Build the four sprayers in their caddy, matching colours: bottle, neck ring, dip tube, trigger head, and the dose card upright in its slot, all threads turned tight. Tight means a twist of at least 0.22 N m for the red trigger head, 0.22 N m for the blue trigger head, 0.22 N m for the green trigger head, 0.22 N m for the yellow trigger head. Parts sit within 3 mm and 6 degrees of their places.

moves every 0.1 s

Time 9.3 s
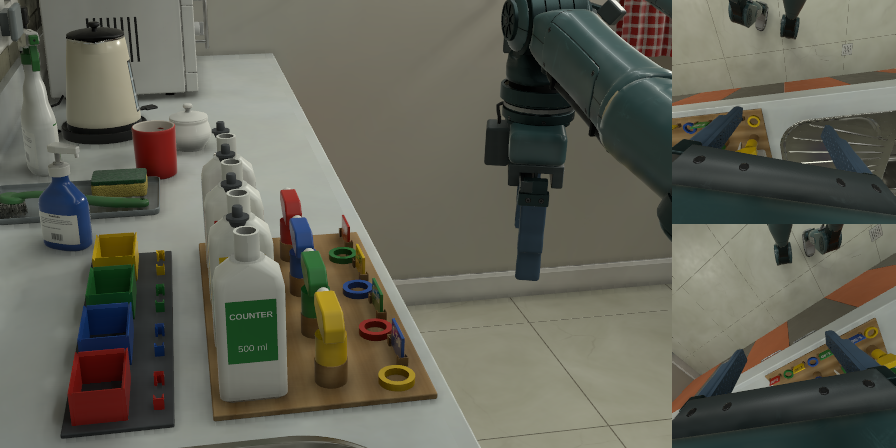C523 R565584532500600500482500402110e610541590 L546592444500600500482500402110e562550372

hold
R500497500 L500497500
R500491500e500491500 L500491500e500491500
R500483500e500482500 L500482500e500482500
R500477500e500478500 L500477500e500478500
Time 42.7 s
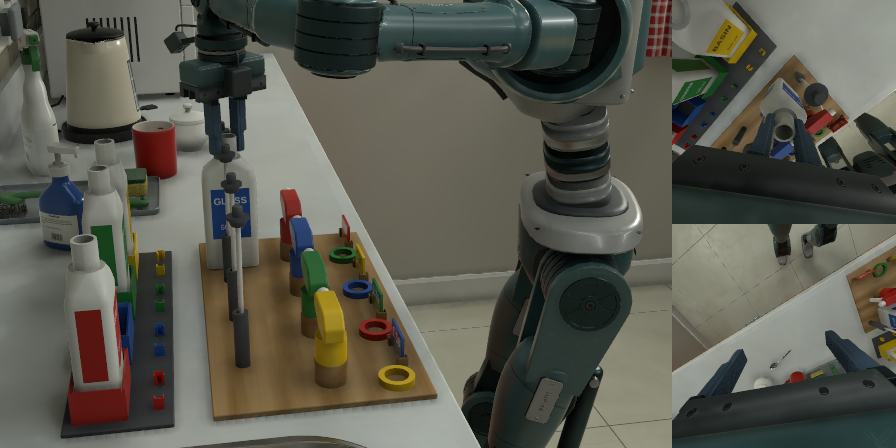C523 R502568638500600500486500401110e544526698 L463601547501600500575500566026e501546483

L498490500500502500500
L495480499500504500500
L485476497500508500500
L474477494500513500500e496488510
L464478490500518500500
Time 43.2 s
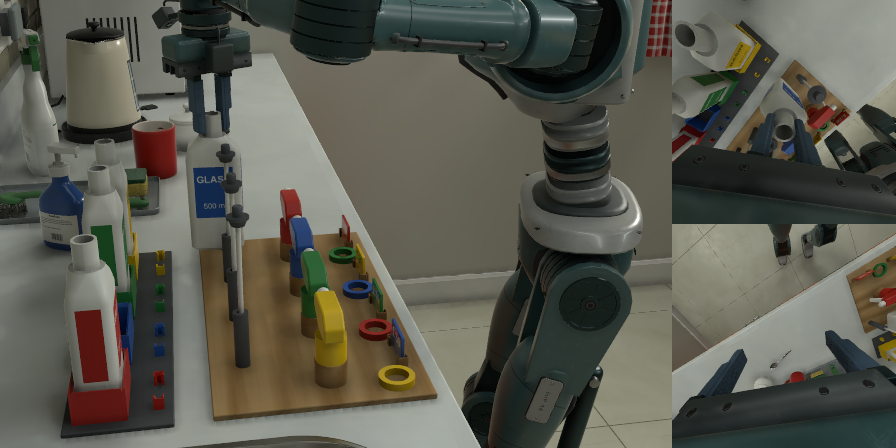C523 R502568638500600500486500401110e544526698 L456591546501600500583499556026e500542486

L461481487500521501500
L473487482500519501500
L487492476499518501500
L499495466499522500500
L506496456500527500500
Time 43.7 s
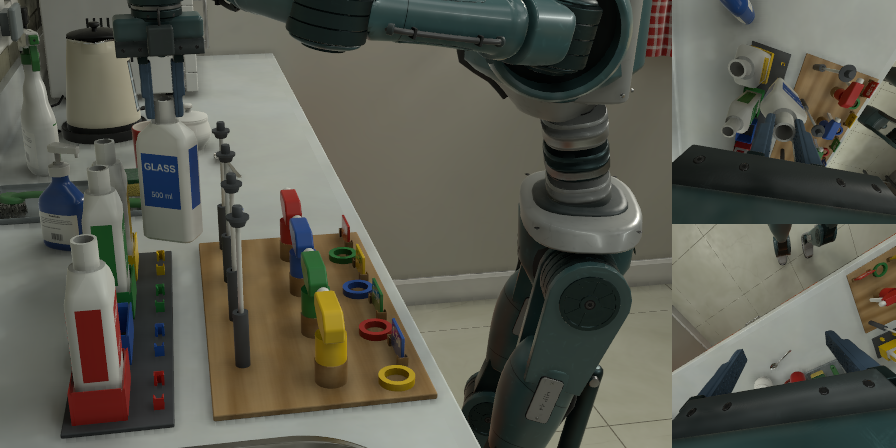C523 R502568638500600500486500401110e544526698 L444585533501600499598499520026e500540486

L508497452500530500500
L508498451500531500500
L506498450500531500500
L503499450500531499500
L497502453500528499500
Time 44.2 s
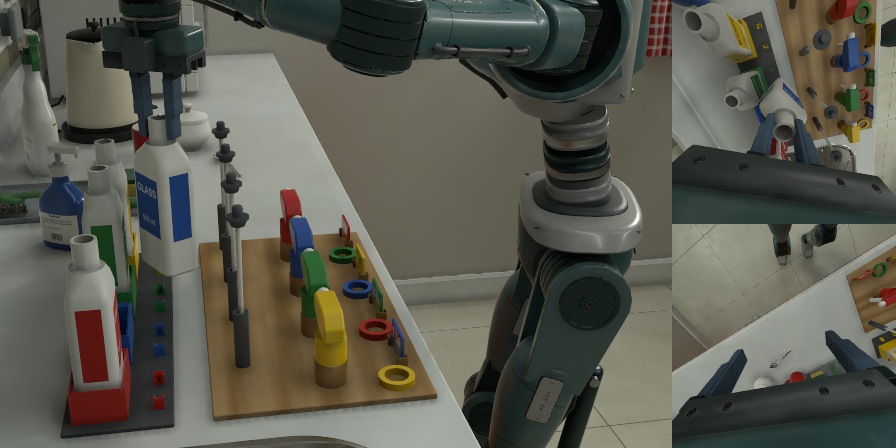C523 R502568638500600500486500401110e544526698 L448583506501600500592499462026e511542470

L488504458500525500500
L476507466499523500500
L467509475499520500500
L467508482499515501500
L474506487500510501500
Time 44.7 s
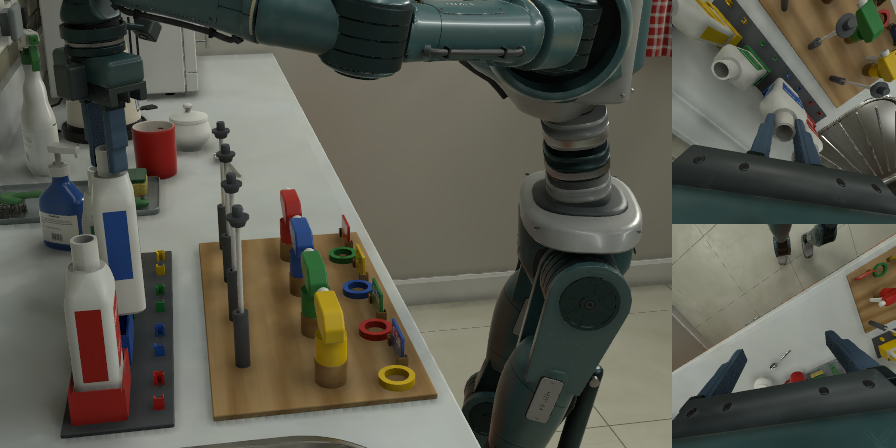C523 R502568638500600500486500401110e544526698 L435587488502600499570498429026e507544475

L486503493500506501500
L495501498
hold
hold
L499504502
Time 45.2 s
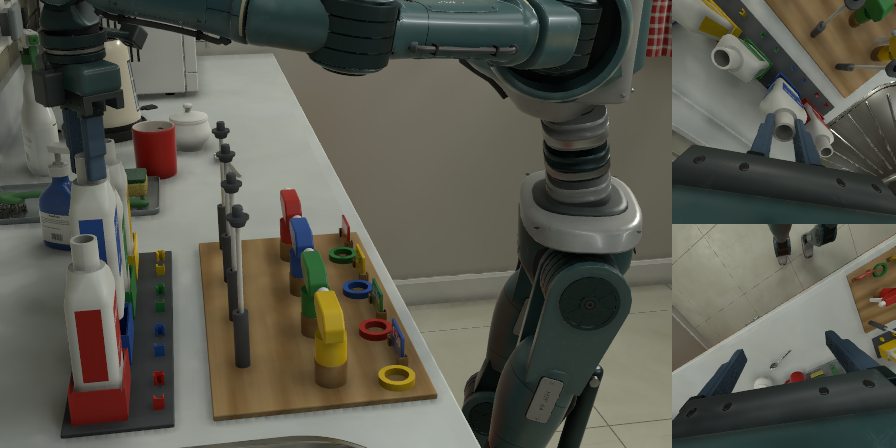C523 R502568638500600500486500401110e544526698 L432588486501600499566499425026e505544478

L499508502
L500512501499500499500
L500515500
L500519500500500500500
L500522500
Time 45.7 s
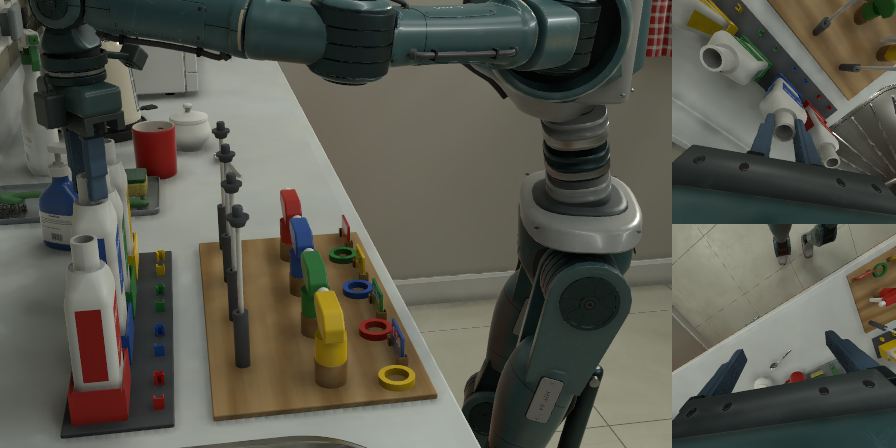C523 R502568638500600500486500401110e544526698 L431595486502600498566498425026e504547478

L500519500
L500512500
L500506500
hold
hold
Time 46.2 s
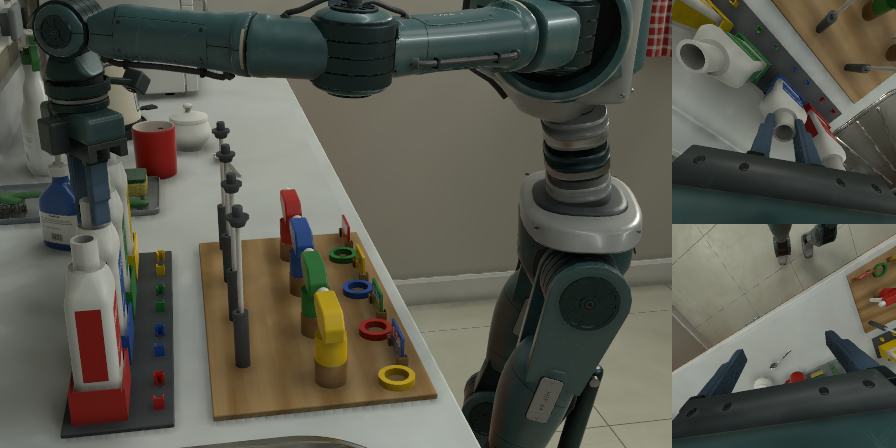C523 R502568638500600500486500401110e544526698 L431601486501600498566498425026e505549477

L500500500500500500516
hold
hold
hold
hold
hold
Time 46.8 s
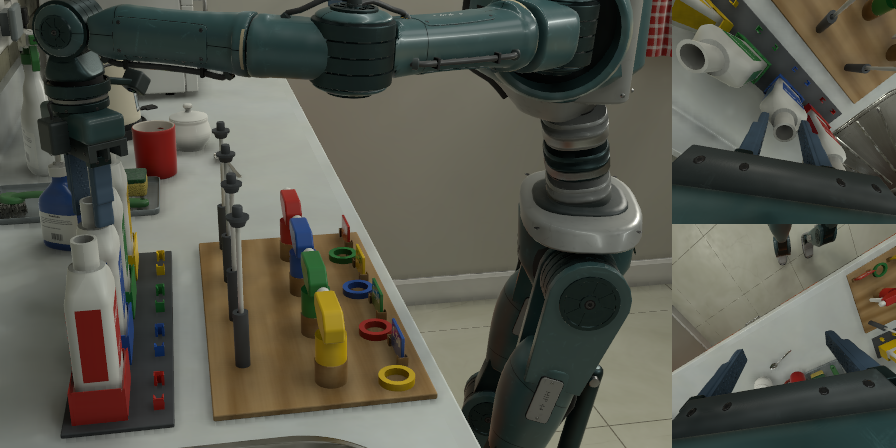C523 R502568638500600500486500401110e544526698 L431601486501600498566498425042e505549477

L500487500
L501474500500500500510e501486501
L508471502500502500500
L518474504500503500500
L533478506500505500500
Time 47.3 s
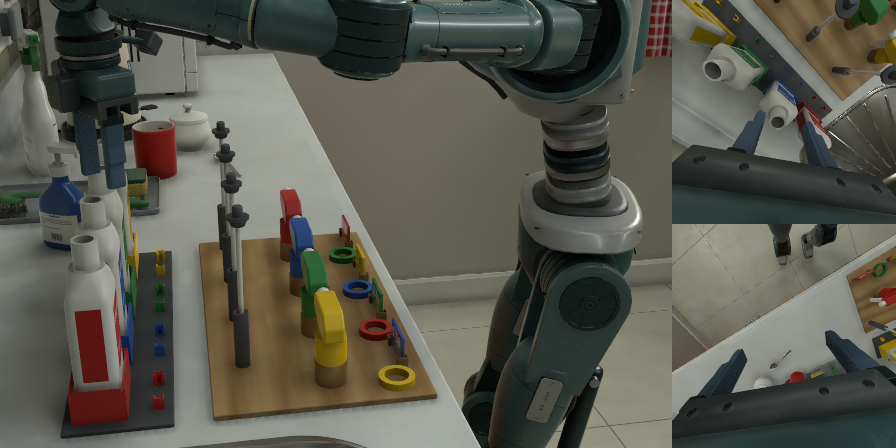C523 R502568638500600500486500401110e544526698 L437589488501600498564498423052e507544474

L548481507500508500500
L557490506500511500500
L560500505501512499500
L559508504501512499500
L559515503500513499500
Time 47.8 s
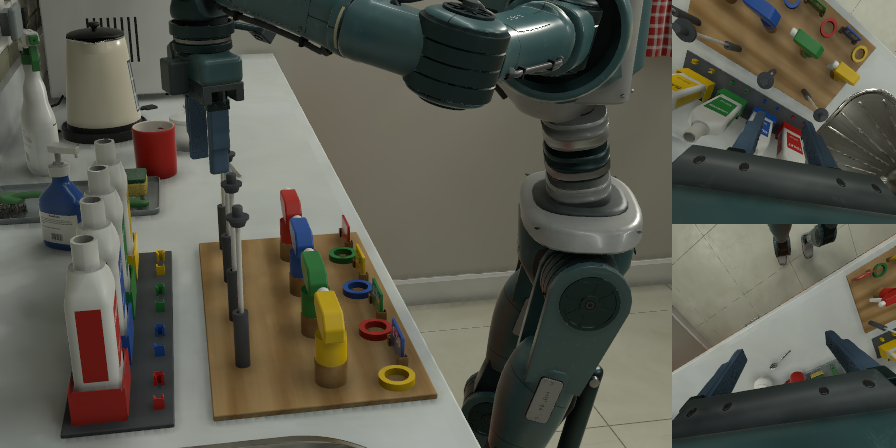C523 R502568638500600500486500401110e544526698 L468587491500600499546499411052e529546456

L557522502500513499500
L553528503501513499500
L549534503501513499500
L547540504501512499500
L542544505500510499500
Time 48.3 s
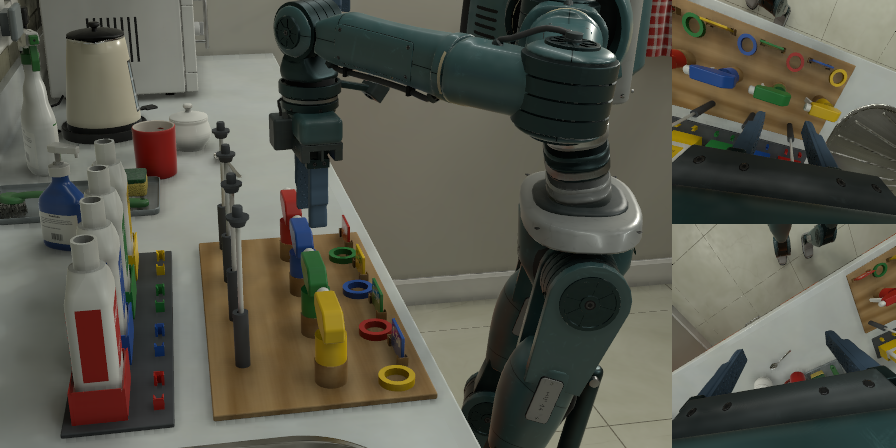C523 R502568638500600500486500401110e544526698 L497605493501600499524499403052e552552447

L537548505500508499500
L532550505501505499500
Re500500500 L528549505e516504499
L522540504500501500500
L514527503
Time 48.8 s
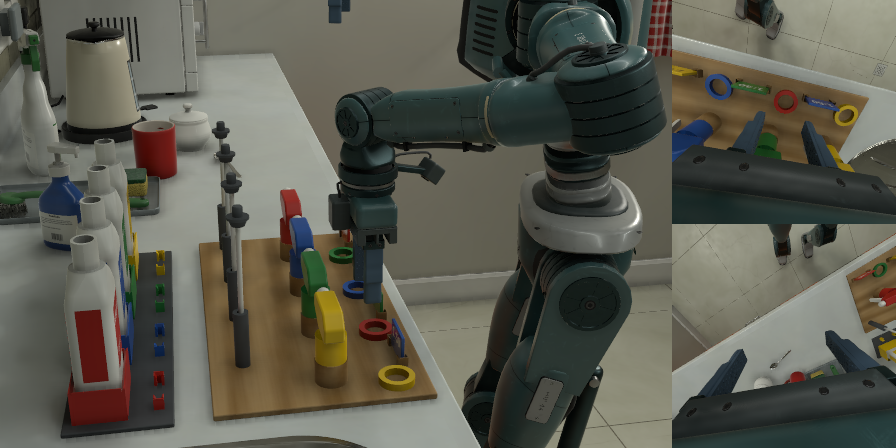C523 R502568638500600500486500401110e544526698 L512630496501600500517499401052e562554445

L508515502500500500500
hold
hold
hold
hold
L499509499
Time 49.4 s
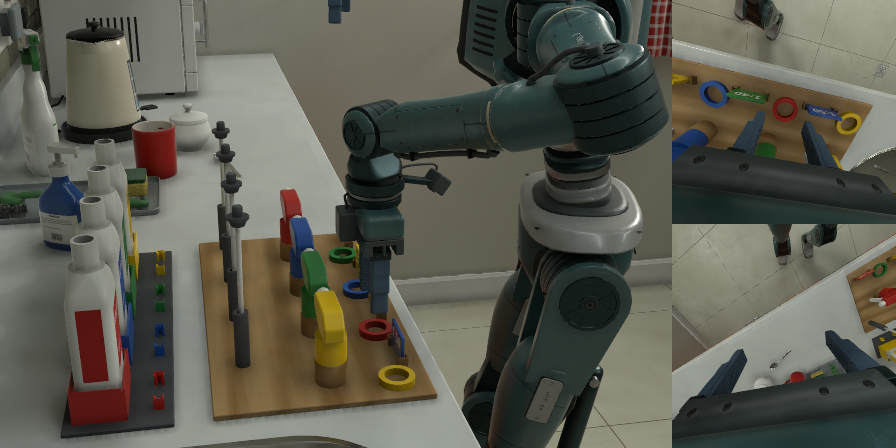C523 R502568638500600500486500401110e544526698 L513632496501600500517500401052e562554445

L499518498
L500521499
L500521500
L500516500
L500509500
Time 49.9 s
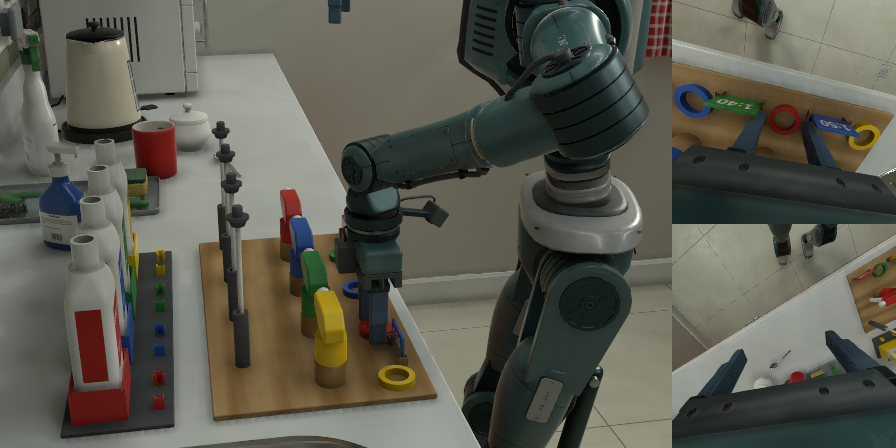C523 R502568638500600500486500401110e544526698 L513642496501600500517499401052e558555446

hold
L500501500
L500500500500500500460
L500500500500500500460
L500500500500500500460
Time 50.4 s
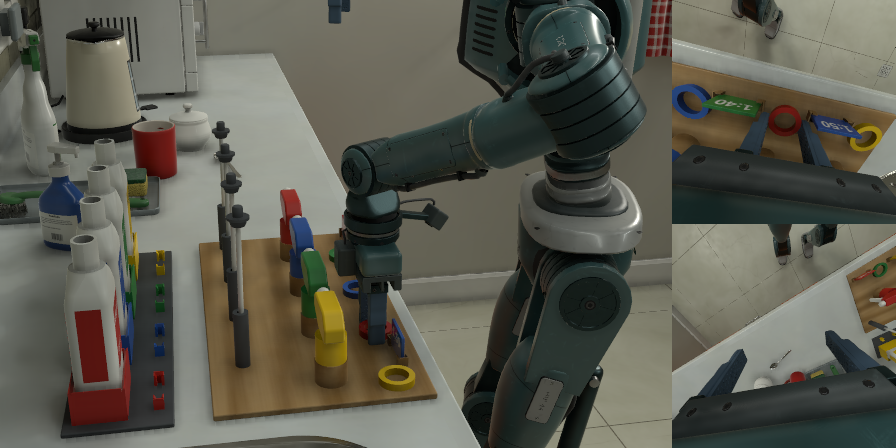C523 R502568638500600500486500401110e544526698 L513643496501600500517499401041e557555446

L500500500500500500490
L500500500500500500490
L500500500500500500490
hold
hold
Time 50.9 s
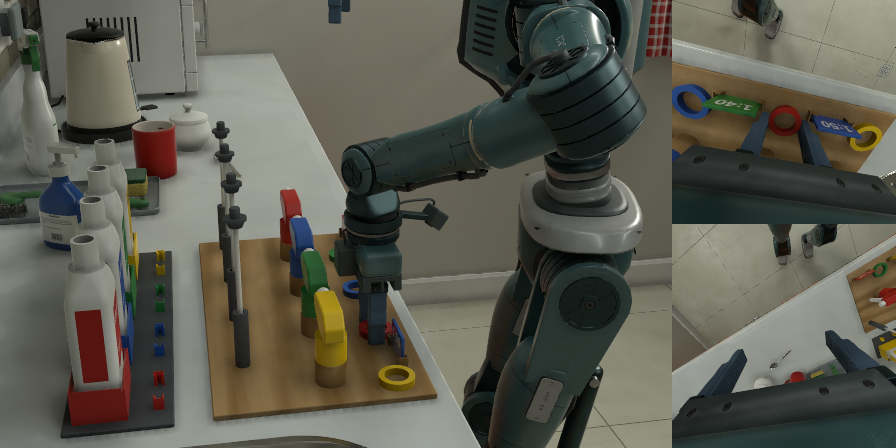C523 R502568638500600500486500401110e544526698 L513643496501600500517499401041e557555446

hold
hold
L499485500
L498468499
L493454495
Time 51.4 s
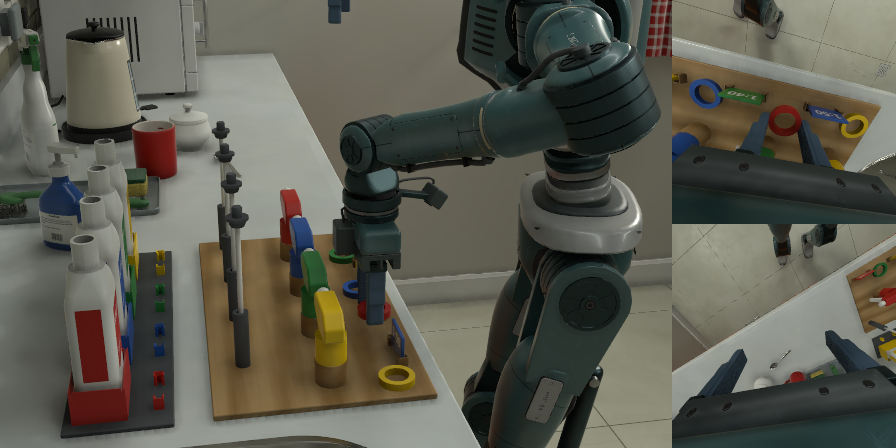C523 R502568638500600500486500401110e544526698 L512634495501600500517500401041e560554446

L488447492500499501500
L483444489500497503500
L479444487499494504500
L474446485498492506500e495502501
L468451483498492507500e487501502
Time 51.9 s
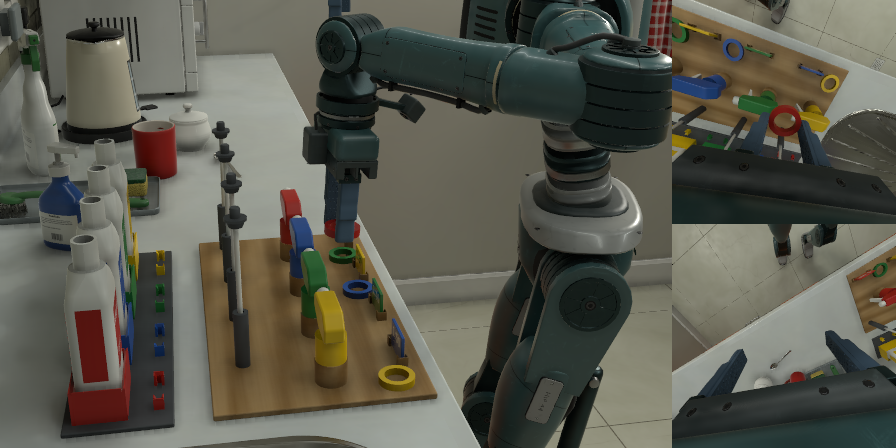C523 R502568638500600500486500401110e544526698 L500604488493600498526500404041e565554445

L460458480497491507500e480498501
L454464477497490508500e474496502
L449470476496489509500
L447476476496489509500
L445482476495490509500
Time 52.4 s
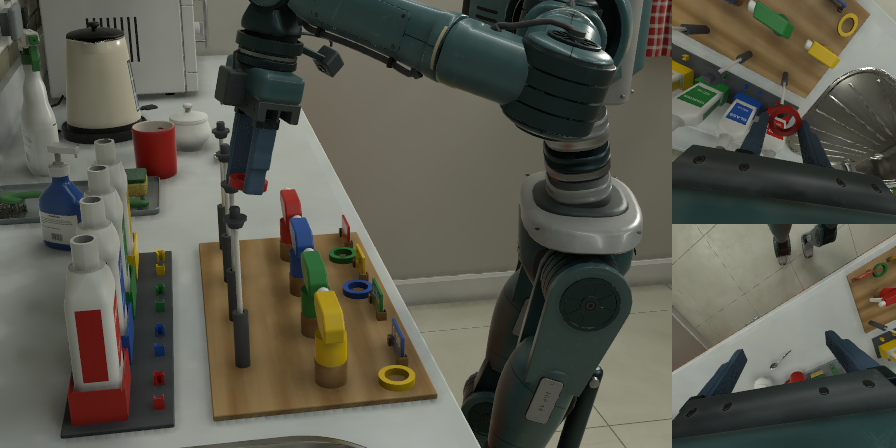C523 R502568638500600500486500401110e544526698 L473586475479597489545499411041e550551447

L444488475495490508500
L442496474495490508500e467492512
L442502474495491508500
L447507476496493507500
L453512479497494505500
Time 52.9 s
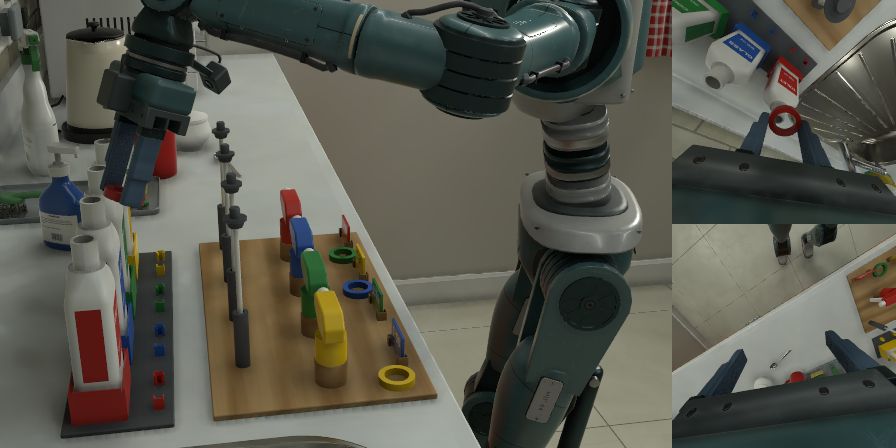C523 R502568638500600500486500401110e544526698 L443587462471593477559499419041e532548454

L468514486497497503500
L484515492498499502500
L494509497
L499503499
hold
hold
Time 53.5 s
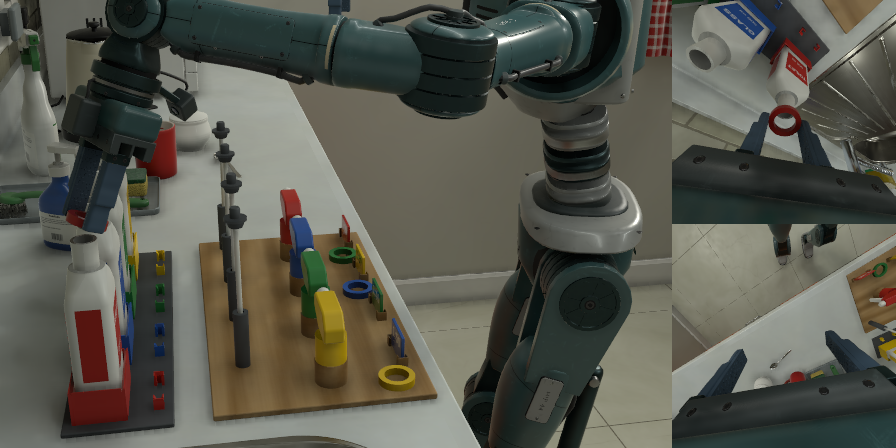C523 R502568638500600500486500401110e544526698 L437591458469592475560499420041e527549457

L500503500
L500506500
L499507500
L499506499
L498504498500500499500
